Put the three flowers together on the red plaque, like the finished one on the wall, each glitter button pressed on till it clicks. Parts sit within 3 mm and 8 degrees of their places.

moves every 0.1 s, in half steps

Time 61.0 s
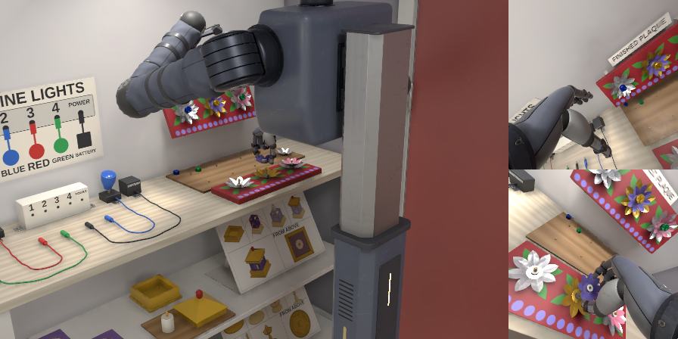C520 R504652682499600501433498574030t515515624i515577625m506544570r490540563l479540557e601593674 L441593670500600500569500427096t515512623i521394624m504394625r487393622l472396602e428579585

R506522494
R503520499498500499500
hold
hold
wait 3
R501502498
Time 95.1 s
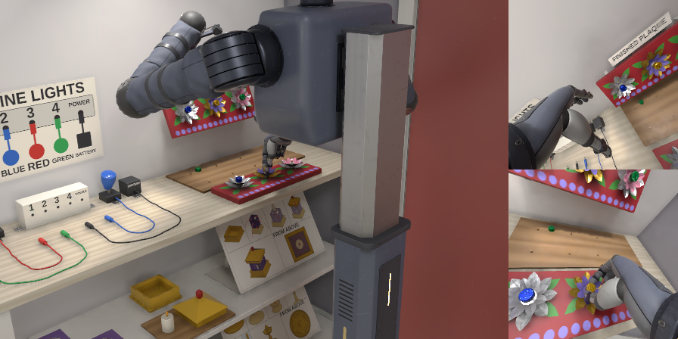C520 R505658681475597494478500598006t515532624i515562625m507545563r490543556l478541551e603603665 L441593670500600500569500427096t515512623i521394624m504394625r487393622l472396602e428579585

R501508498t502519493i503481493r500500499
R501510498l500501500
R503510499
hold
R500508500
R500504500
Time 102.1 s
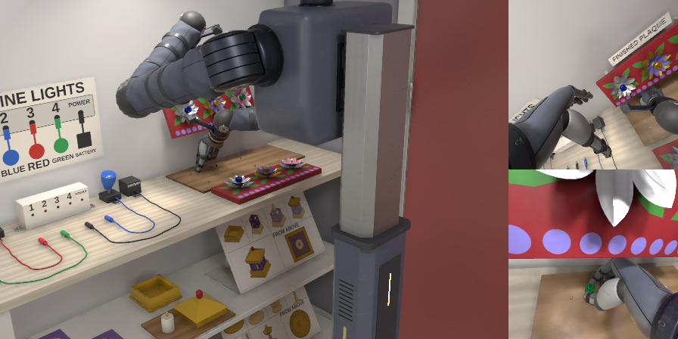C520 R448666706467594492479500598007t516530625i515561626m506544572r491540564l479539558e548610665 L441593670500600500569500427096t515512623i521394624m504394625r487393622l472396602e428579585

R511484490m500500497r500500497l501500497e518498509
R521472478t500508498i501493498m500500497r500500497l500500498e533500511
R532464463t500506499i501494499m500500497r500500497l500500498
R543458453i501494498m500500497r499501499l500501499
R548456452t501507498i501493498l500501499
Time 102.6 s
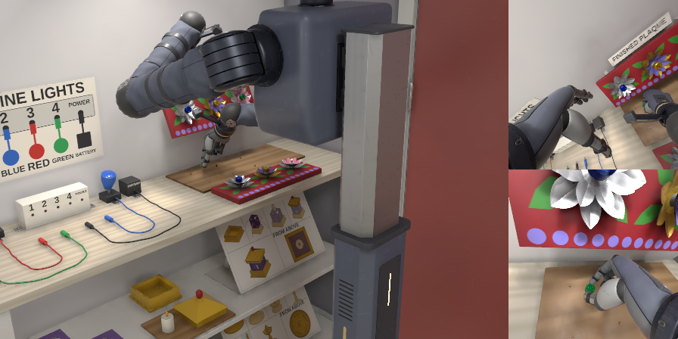C520 R455658699466594493479500598008t515530625i515561626m506544568r490540560l479540554e558611667 L441593670500600500569500427096t515512623i521394624m504394625r487393622l472396602e428579585

R557460460t501509498i501492498r499502499
R569470472i501492498m500500499e571494510
R587482492t501510497i502491497m500500498r500501498l500500499
R601494508t501511497i502489496r500501498l500501498
R607498513m500501498r500501498
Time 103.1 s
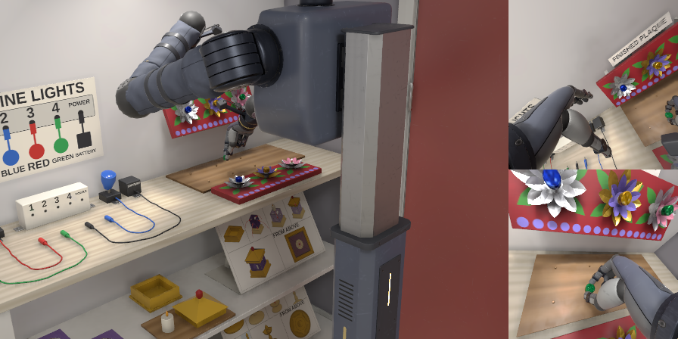C520 R476652694466594493479500598007t516531625i516561626m506544565r490542558l478541553e579609669 L441593670500600500569500427096t515512623i521394624m504394625r487393622l472396602e428579585

R606500515i501490497m500501498r500501498
R606500515l500500499e604450507
R606498515t501509498i501491498e601438508
R606498515t501506498i501494498m500499501r500500501l501500500e597430503
R604500514t501506499m500499502r500499502l501499502e587422499
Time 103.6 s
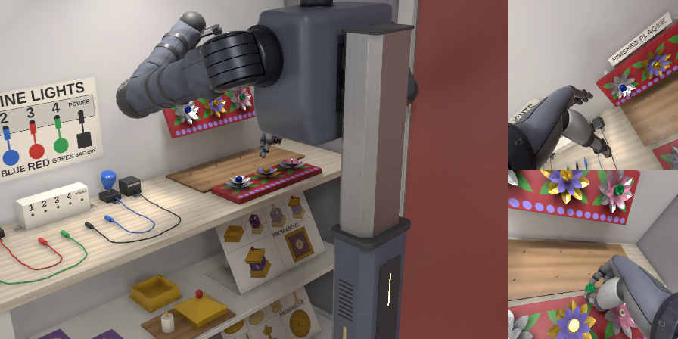C520 R505651698466594493479500598008t516530625i515561626m507545564r490543557l478542551e607595670 L441593670500600500569500427096t515512623i521394624m504394625r487393622l472396602e428579585

R595500513i501494498m500499503r500499503
R582500512m500500503l500499502
R561506507
R544512505
R523520505
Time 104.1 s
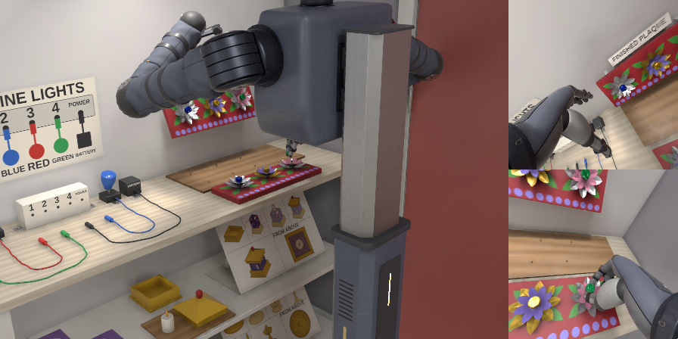C520 R525653700466594493479500598008t516530625i516561626m507544567r490542559l478540554e621578669 L441593670500600500569500427096t515512623i521394624m504394625r487393622l472396602e428579585

R510522503
R503514499
hold
hold
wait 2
R498502499
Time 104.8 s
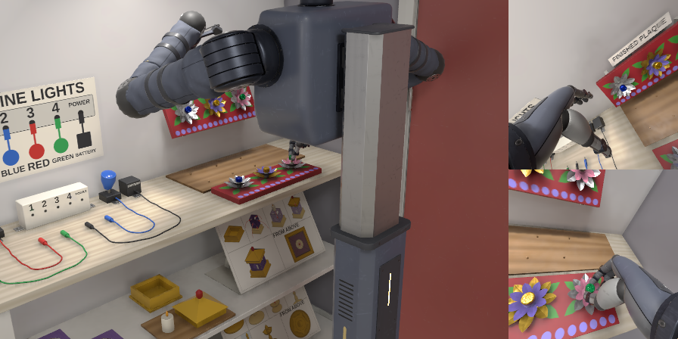C520 R526656701467594493479500598008t516530625i516561626m507544567r490542559l478540554e621579668 L441593670500600500569500427096t515512623i521394624m504394625r487393622l472396602e428579585

R498504499
R498506499
R500508500
R500508500
R500506500
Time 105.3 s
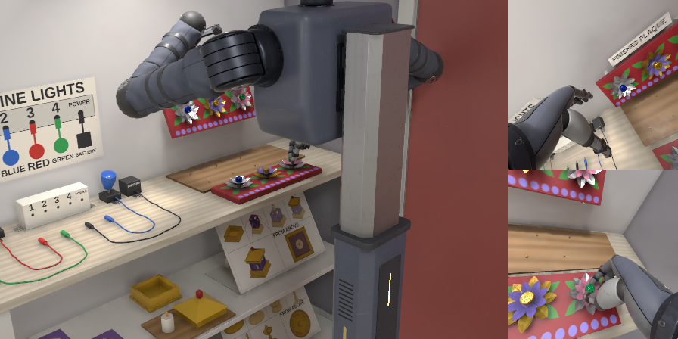C520 R526657701467594493479500598008t516530625i516561626m507544567r490542559l478540554e621580668 L441593670500600500569500427096t515512623i521394624m504394625r487393622l472396602e428579585

hold
hold
hold
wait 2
R501504498t500510497i501491498
R501506498t500511497i501490498m500500498r500500499l500501499
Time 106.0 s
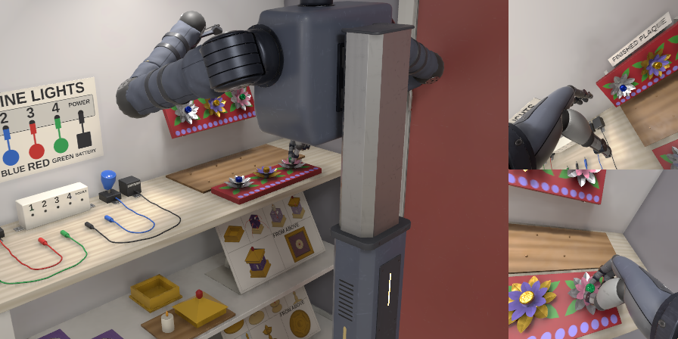C520 R526658701467594493479500598007t516530625i515561626m507544567r490542559l478540554e621581668 L441593670500600500569500427096t515512623i521394624m504394625r487393622l472396602e428579585

R498508499m500500497r500501498l500501498
R500508500i502489496
R500510500t501512497i502487496m500501498r500501498
R500510500t501514496i502486495l500501499
Rt501516495i503484495m500500499
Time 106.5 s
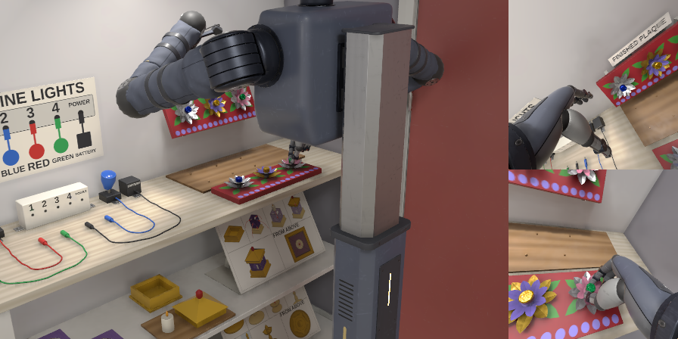C520 R526659701466594493479500598007t516531625i515561626m507545564r490543557l478541552e621582667 L441593670500600500569500427096t515512623i521394624m504394625r487393622l472396602e428579585

Rt501518494i503482494r500500499
R500504500t501519494i503481493m500500499
R500500500t501520493i503479492
hold
Rt502520493i504480492
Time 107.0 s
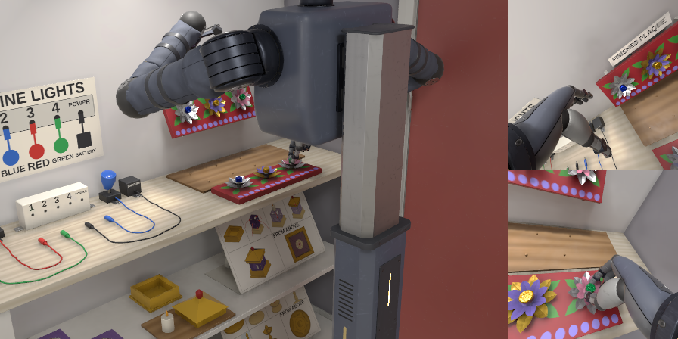C520 R526659701466594493479500598006t516531624i515561626m507545563r490543556l478542551e621582668 L441593670500600500569500427096t515512623i521394624m504394625r487393622l472396602e428579585

hold
hold
R498500499t501515495i501484494
R498498499t501512497i500488496
R498496499t501509498i500490497
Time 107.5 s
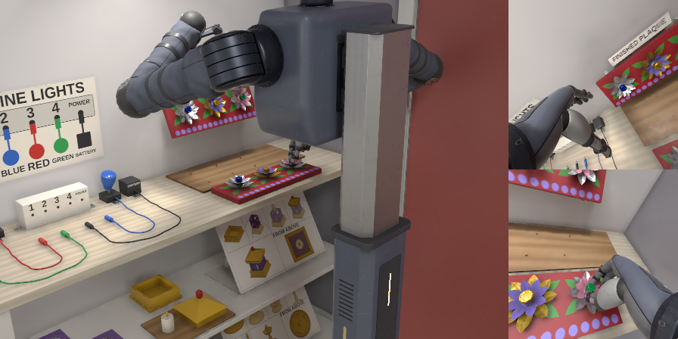C520 R526659701467594493479500598007t515531624i515561626m507545563r490543556l478542551e621581668 L441593670500600500569500427096t515512623i521394624m504394625r487393622l472396602e428579585

R500494500t501505499i501494499m500500501l501499500
R500494500m500499503r500499502l501499502
R500494500m500499504r500499503
Rl501499503
Rt501505499i500494498m500500503r500500502
